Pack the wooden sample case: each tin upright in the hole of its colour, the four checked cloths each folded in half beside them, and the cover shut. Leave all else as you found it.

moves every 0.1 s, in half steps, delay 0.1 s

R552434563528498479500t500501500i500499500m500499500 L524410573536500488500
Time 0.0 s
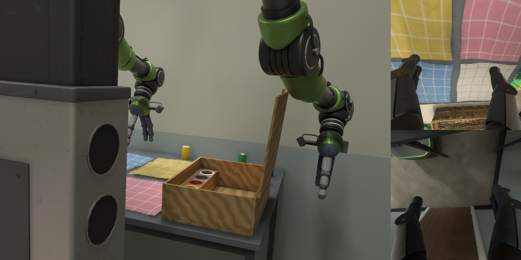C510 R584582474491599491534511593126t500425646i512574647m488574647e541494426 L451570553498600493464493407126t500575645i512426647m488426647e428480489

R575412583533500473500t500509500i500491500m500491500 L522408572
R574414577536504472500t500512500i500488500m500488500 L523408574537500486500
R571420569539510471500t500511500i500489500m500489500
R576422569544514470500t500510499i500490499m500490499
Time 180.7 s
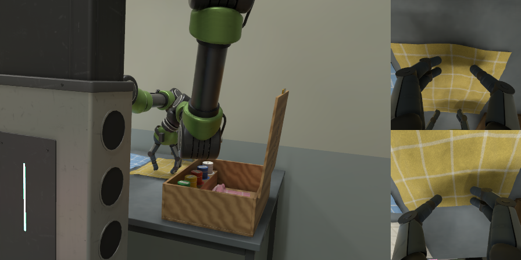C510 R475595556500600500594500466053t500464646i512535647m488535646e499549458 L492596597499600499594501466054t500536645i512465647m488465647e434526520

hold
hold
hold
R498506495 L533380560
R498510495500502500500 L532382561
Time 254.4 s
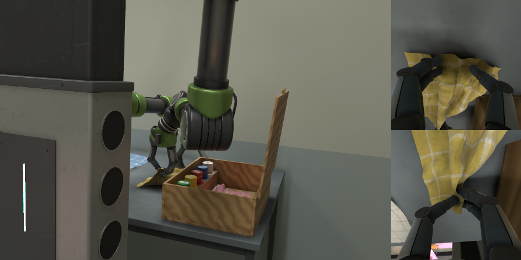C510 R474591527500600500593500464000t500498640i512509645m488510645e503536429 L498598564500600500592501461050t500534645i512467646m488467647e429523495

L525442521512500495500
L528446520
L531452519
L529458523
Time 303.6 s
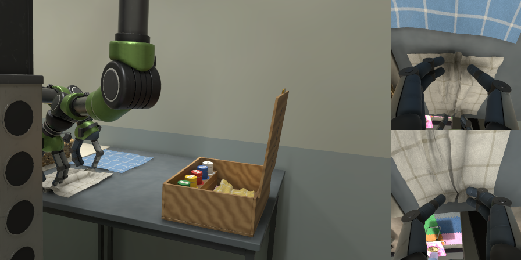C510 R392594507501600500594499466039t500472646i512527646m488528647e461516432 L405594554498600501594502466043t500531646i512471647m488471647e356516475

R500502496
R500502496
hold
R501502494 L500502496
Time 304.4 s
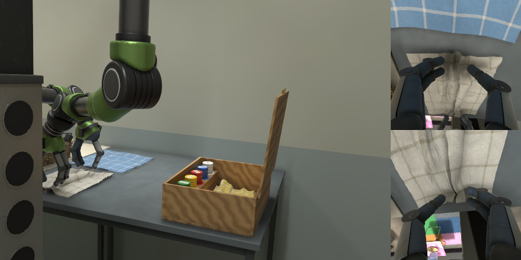C510 R392594507501600500594499466039t500472646i512527646m488528647e462516432 L405594554498600501594502466043t500531646i512471647m488471647e356516475

hold
L500504496
hold
hold
L500502496
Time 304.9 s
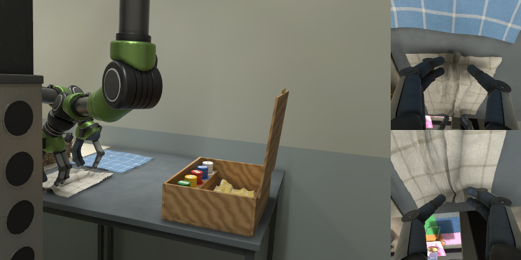C510 R393594507501600500594499466039t500472646i512527646m488528647e462516431 L406594554498600501594502466043t500531646i512471647m488471647e356516475

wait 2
R498504495t500497500i500503500m500502500 L500504496t500503500i500497500m500497500
R498508495 L500508496
R498512495m500502500 L500512496t500502500i500498500
R497514496 L499514497498500499500
R497516496 L499516497
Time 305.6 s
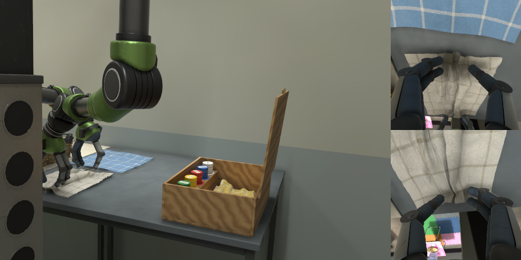C510 R393595507501600500594499466044t500469646i512530646m488529647e462516432 L406595554498600501594502466047t500533646i512468646m488469647e356516475

R497518496 L499516497
R498516495 L500514496
R497512496503500499500 L500512496
R498508495
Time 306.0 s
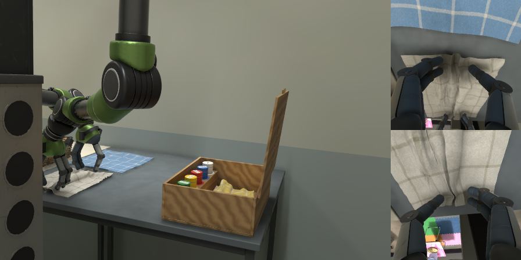C510 R393597507501600500594499466044t500469646i512530646m488530647e461516432 L406597554499600500594501466048t500533646i512468646m488468647e357516476

R498506495
hold
hold
hold
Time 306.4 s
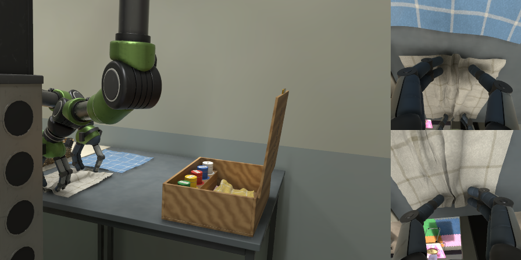C510 R393598507501600501594500466044t500469646i512530646m488530647e461516432 L406598554499600500594501466048t500533646i512468646m488468647e357516476

R497506496 L499506497
R497510496 L499510497
R497512496 L499512497
R497512494 L500512496
R497510494 L500510496
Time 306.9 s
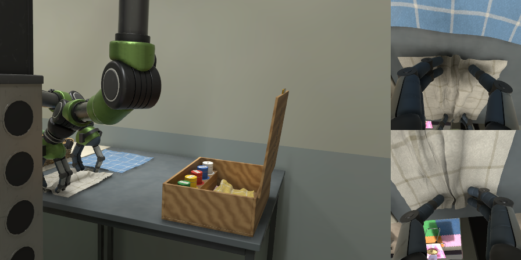C510 R393599507501600501594500466044t500469646i512530646m488530647e461516432 L406599554499600500594501466048t500533646i512468646m488468647e357516477

hold
hold
hold
Rt500490500i500509500m500509500 Lt500510500i500491500m500492500
Rt500479500i500517501m500520500 Lt500521500i500480500m500483500
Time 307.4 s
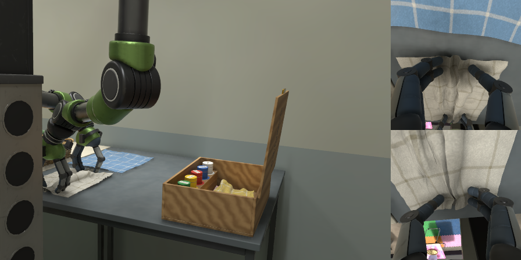C510 R393599507501600501594500466046t500467645i512532646m488531646e461516433 L406599554499600500594501466049t500533645i512467646m488467647e357516477

Rt500468498i500524500m500533498 Lt500528499i500474499m500481500
Rt500464496i500529499m500540497 Lt500526498i500476498
Rt500483499i500528498m500535495 Lt500517497i500482498
R502506492t500498501i500524497m500514498 Lt500505499i500491499m500495500
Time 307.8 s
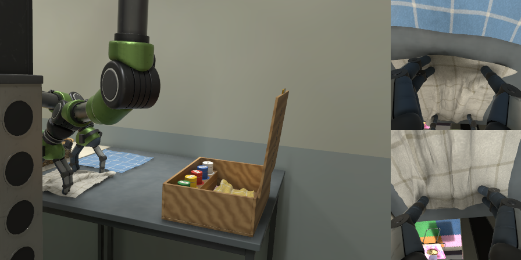C510 R392600507501600501594500466116t500431644i512558647m488570644e461516433 L406600554499600500594501466099t500562644i512440645m488452647e357516477

Rt500506502i500516497m500494502 Lt500493501i500506501m500502500
Rt500508502i500495501m500488504 Lt500483503i500516502m500509500
Rt500516503i500481504m500483505 L497504496t500475501i500522501m500515499
Rt500502500i500493501m500494501 Lt500476500i500519500m500517499
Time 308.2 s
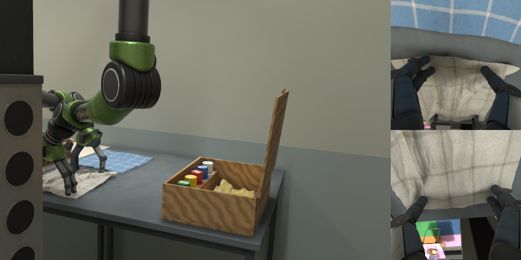C510 R393600507500600501594500466108t500439646i512563647m488565646e461516432 L406599554499600500594501466078t500550646i512451647m488458647e357516477

Rt500504501i500497501m500494501 Lt500484499
Rt500511500i500492501m500489501 Lt500490498i500512499m500509499
Rt500515501i500489502m500486502 Lt500495499i500511499m500507499
Rt500510500i500492501m500490501 Li500509500m500505500
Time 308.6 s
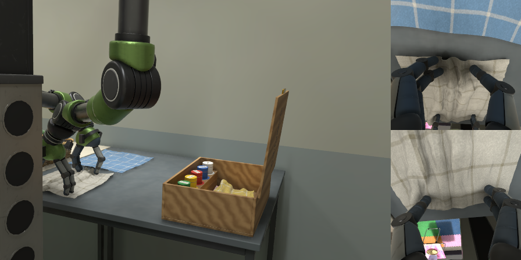C510 R393599507501600501594500466094t500447646i512558648m488559647e461516432 L406600554499600500594501466049t500533644i512462646m488472645e357516477

Ri500494500 Lt500500501
Rt500501500m500495500
Lm500501501
Rt500500499i500498500m500496500
Rt500499500i500499500m500497500 L500504496
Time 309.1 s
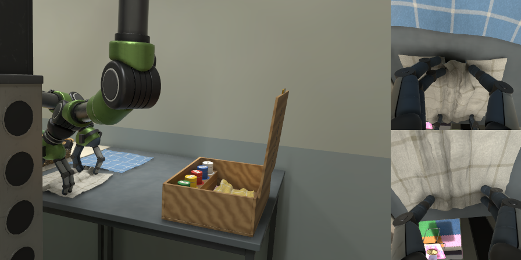C510 R393599507501600501594499466088t500450646i512554647m488556647e461516432 L406600554498600500594501466046t500533645i512465646m488474646e357516477

hold
Rt500499500 Lt500501500
hold
Rt500488500i500509500m500508500
Ri500508500m500507500
Rt500489500i500508500
Rt500490499i500508499m500507500
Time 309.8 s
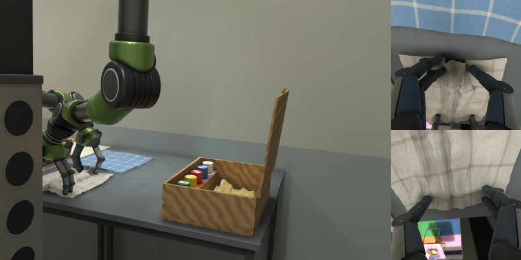C510 R393599507501600501594500466102t500440646i512559648m488559647e461516433 L406600554498600500594501466046t500533645i512466646m488474646e357516477

Rt500491499i500508499
Ri500506499m500507499
Rm500508499
Ri500502500m500508499
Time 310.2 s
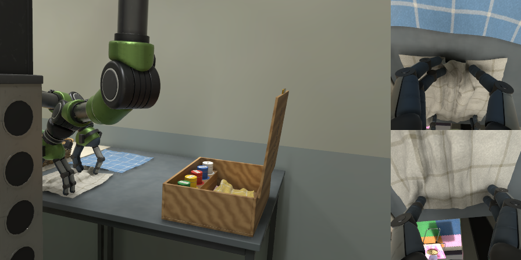C510 R392599507501600501594499466116t500431646i512568647m488561648e461516433 L406600554498600500594501466046t500533645i512466646m488474646e357516477

hold
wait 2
Lt500499500i500504500m500501500
Lt500491499i500511499m500507499
L500506496t500482495i500518497m500514496
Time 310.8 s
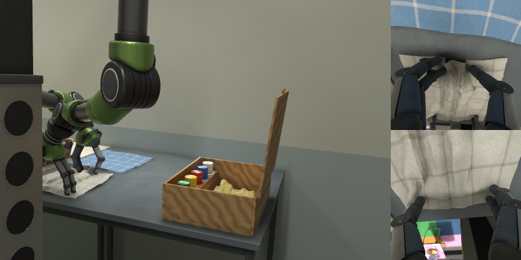C510 R393600507501600501594499466120t500431645i512569647m488566647e461516433 L406600554498600500594502466046t500533645i512466646m488475646e357516477

Lt500475492i500523495m500519494
Lt500479492i500521494m500517494
Lt500485495i500516496m500514496
Lt500491498i500511498m500510498
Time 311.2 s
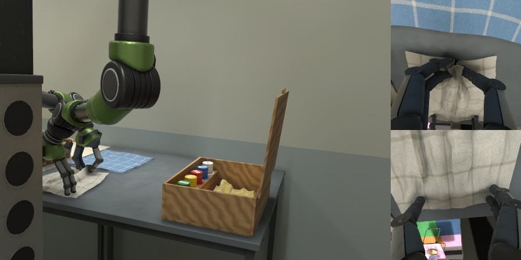C510 R393600507501600501594499466120t500430645i512569647m488566647e461516433 L406600554499600500594501466000t500508637i512489641m488493641e357516477

Lt500493499i500508499m500510498
Lt500491498i500508498m500511497
Lt500490496i500509497m500513495
Lt500489496i500509497
Lt500488495i500510496m500514494
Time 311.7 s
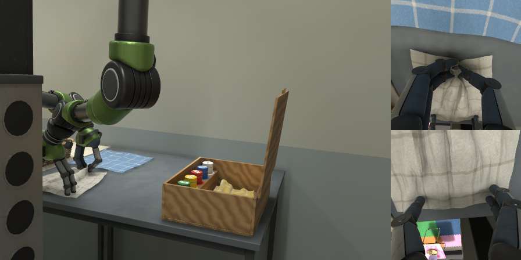C510 R393600507501600501594499466120t500430645i512569647m488566647e461516433 L406600554499600500594501466000t500507640i512493643m488495643e357516477

hold
Lt500487494i500510496m500515494
Li500511496
Lm500515493
Li500511495m500516493
hold
Lt500486493
hold
Li500511495m500516492
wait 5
R500502496
R500500496
R498496495497500501500
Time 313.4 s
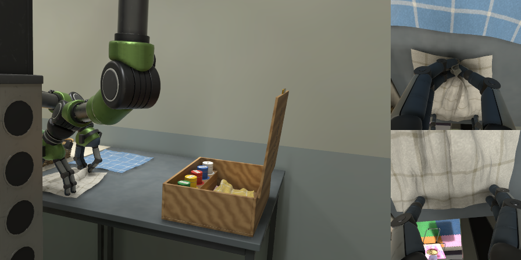C510 R393599507501600501594499466120t500430645i512569647m488567647e461516433 L406600554499600500594501466000t500507641i512494644m488495645e357516477

R497494496
R497492496
R497492498
hold
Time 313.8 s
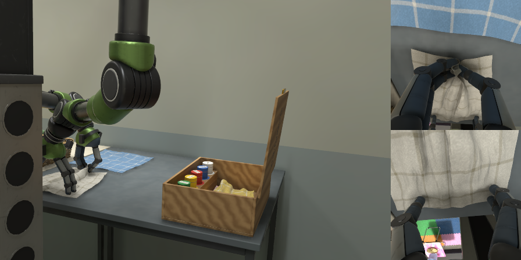C510 R393598507500600499594500466121t500430645i512569647m488569647e461516432 L406600554499600500594501466000t500507641i512494644m488495645e357516477

hold
hold
hold
Rt500509500i500492500m500492500
Rt500512500i500488500m500489500
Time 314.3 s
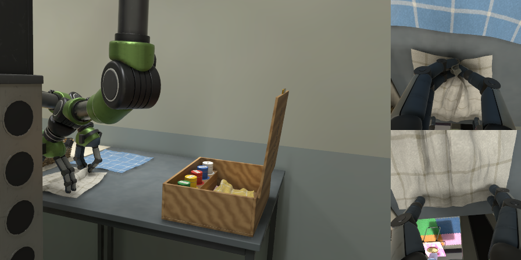C510 R393598507500600500594500466117t500432646i512567647m488567647e461516432 L406600554499600500594501466000t500507641i512494644m488495645e357516477

Rt500512500i500489500m500489500
Rt500511500i500489500m500490500
Rt500505500i500490500m500489500
Rt500507500i500495500m500496500
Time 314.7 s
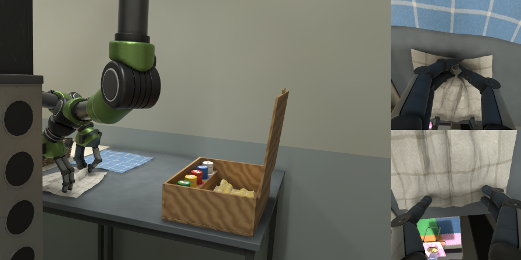C510 R393598507500600500594500466089t500447646i512552647m488553647e461516432 L406600554499600500594501466000t500507641i512494644m488495645e357516477

Rt500503500
Rt500505500i500497500m500497500
Rt500514500i500488500m500488500
Rt500502500i500499500m500500499
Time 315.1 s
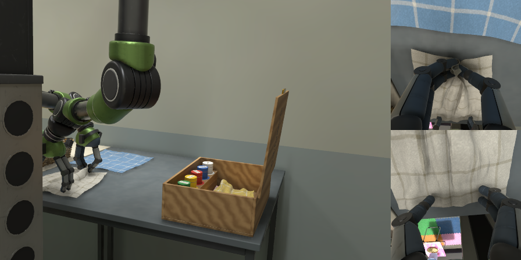C510 R393598507500600500594500466076t500454646i512547647m488547647e461516432 L406600554499600500594501466000t500507641i512494644m488495645e357516477

Rt500497500i500501500m500501500
hold
hold
hold
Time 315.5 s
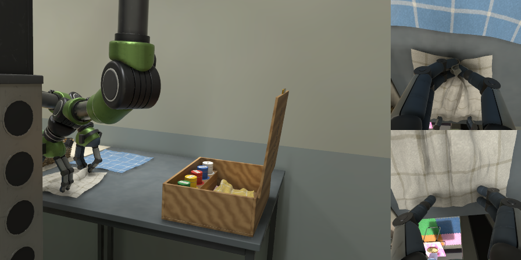C510 R393598507500600500594500466080t500451646i512548647m488548647e461516432 L406600554499600500594501466000t500507641i512494644m488495645e357516477

hold
hold
R497502496
hold
hold
R497502496
hold
R497502496
hold
R497502496
hold
R497502496
hold
R497502496
hold
hold
R497502496t500497500i500503500m500502500
R497504496
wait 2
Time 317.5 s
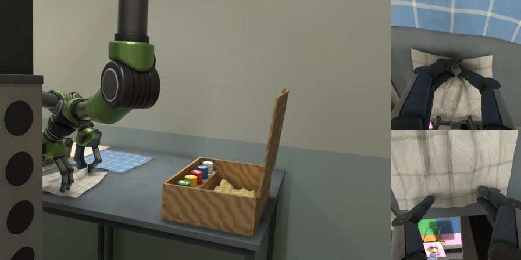C510 R392598507500600500594500466084t500449646i512550647m488550647e460516433 L406600554499600500594501466000t500507641i512494644m488495645e357516477

R496502495
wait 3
R497506496
R497510496
R497512496
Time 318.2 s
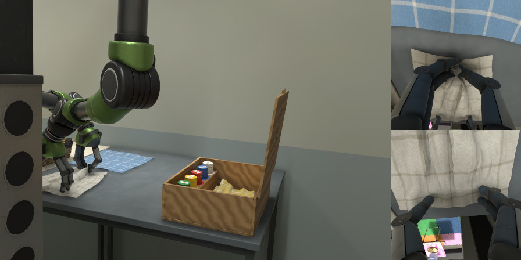C510 R392598508500600500594500466085t500448646i512550647m488550647e460516433 L406600554499600500594501466000t500507641i512494644m488495645e357516477

R498512495
hold
hold
R500506496
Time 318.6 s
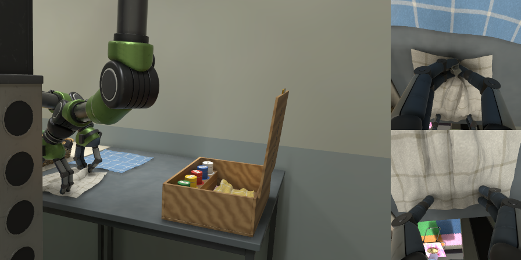C510 R392599508500600499594499466085t500448646i512550647m488550647e460516434 L406600554499600500594501466000t500507641i512494644m488495645e357516477

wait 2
Rt500504500i500497500m500496500
Ri500496500
R498506495t500504500i500496500m500495500
Rt500505500i500495500m500495500
hold
Rt500505500i500495500m500495500
Rt500505500i500495500
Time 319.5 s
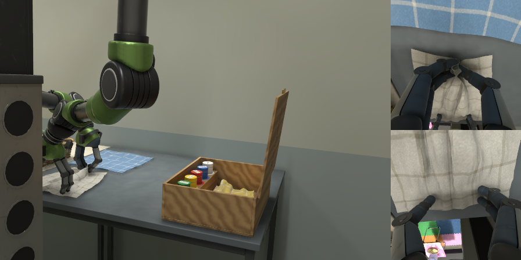C510 R392600508500600499594499466077t500454645i512547646m488548646e460516433 L406600554499600500594501466000t500507641i512494644m488495645e357516477

Rt500505500i500495500m500495500
Rt500505500i500495500m500499500
Rt500505500i500495500
Rt500505500i500495500
Rt500505500i500495500
Rt500505500i500500501
Rt500505500
Rt500505500
Rt500505500
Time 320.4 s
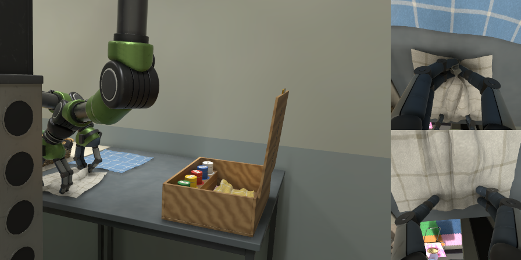C510 R392599508500600500594500466069t500460645i512545647m488549646e460516434 L406600554499600500594501466000t500507641i512494644m488495645e357516477

Rt500505500
Rt500505500
Rt500505500
Rt500505500
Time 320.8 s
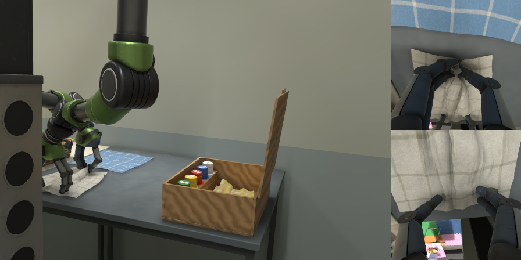C510 R392599508501600500594499466064t500466645i512545647m488548646e460516434 L406600554499600500594501466000t500507641i512494644m488495645e357516477

Rt500505500
Rt500505500
Rt500505500
Rt500505500
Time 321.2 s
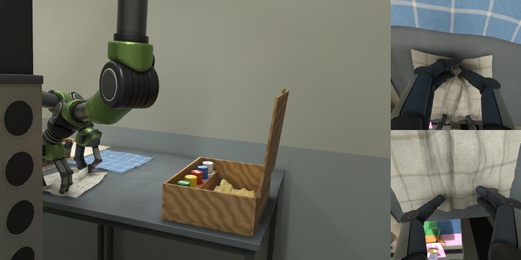C510 R392599508500600500594499466059t500471646i512545647m488548646e460516434 L406600554499600500594501466000t500507641i512494644m488495645e357516477

Rt500505500
Rt500505500
Rt500505500
Rt500506500
Rt500506500
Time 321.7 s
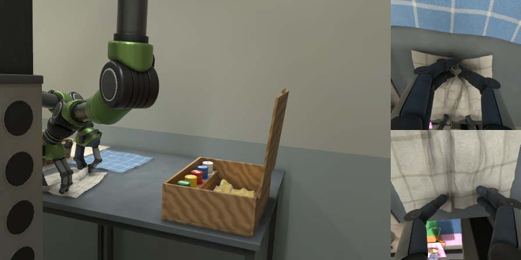C510 R392599508500600500594500466054t500476646i512546647m488548646e460516434 L406600554499600500594501466000t500507641i512494644m488495645e357516477

Rt500506499
Rt500507499i500500499
hold
Rt500505500i500501500
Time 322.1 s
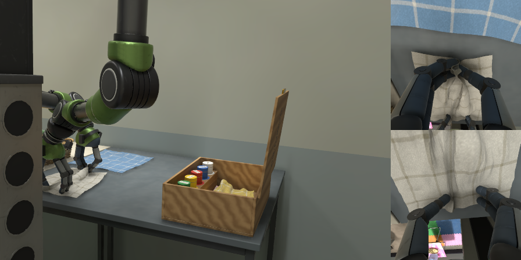C510 R392599508500600500594500466048t500482646i512546646m488548646e460516434 L406600554499600500594501466000t500507641i512494644m488495645e357516477

Rt500505500
Rt500505500
R501506494499500497500t500506499
Rt500506499
Rt500506499
Rt500505500
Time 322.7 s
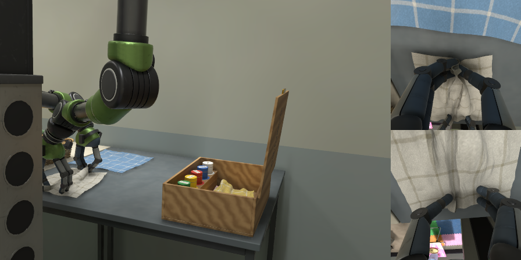C510 R392599508500600500594500466043t500487645i512546647m488548646e460516434 L406600554499600500594501466000t500507641i512494644m488495645e357516477

Rt500505500
Rt500505500
Rt500506500
Rt500506499
Rt500507499
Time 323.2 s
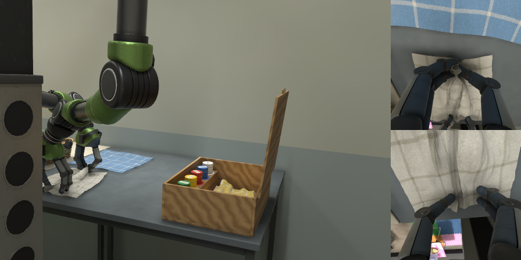C510 R392599508500600500594500466038t500492646i512546647m488548646e460516434 L406600554499600500594501466000t500507641i512494644m488495645e357516477

Rt500505497i500497500m500496500
Rt500513493i500488499m500487500
Rt500520488i500480498m500480499
Rt500520488i500479498m500478498
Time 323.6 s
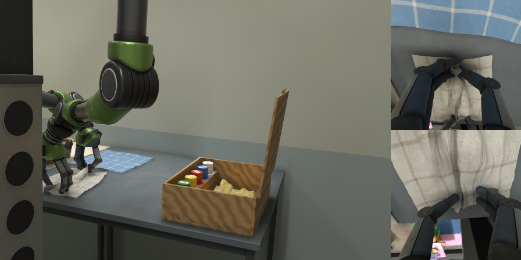C510 R392600508501600499594499466023t500502641i512541646m488544646e460516434 L406600554499600500594501466000t500507641i512494644m488495645e357516477

Rt500514492i500483497m500478497
Rt500507498i500488498m500482497
Rt500502501i500490498m500487498
Rt500502500i500490498m500488498
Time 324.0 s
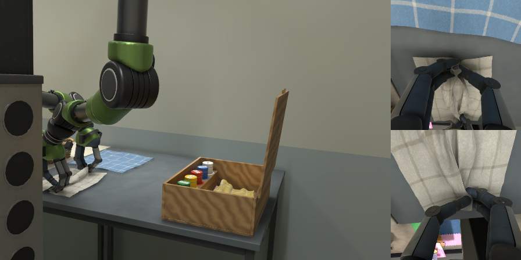C510 R392600508501600499594499466000t500518634i512525645m488527645e460516434 L406600554499600500594501466000t500507641i512494644m488495645e357516477

Ri500489497m500488497
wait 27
Rt500487504i500517502m500517501
Rt500485506i500518502m500518501
Rt500477513i500518502m500518502
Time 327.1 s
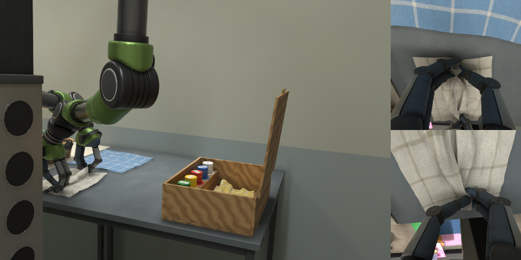C510 R392600508501600499594499466000t500512636i512529646m488530646e460516434 L406600554499600500594501466000t500507641i512494644m488495645e357516477

Rt500476511i500518500m500518500
Rt500475509i500518500m500516500
Rt500474507i500516500m500514500
Rt500474507i500511500m500509500
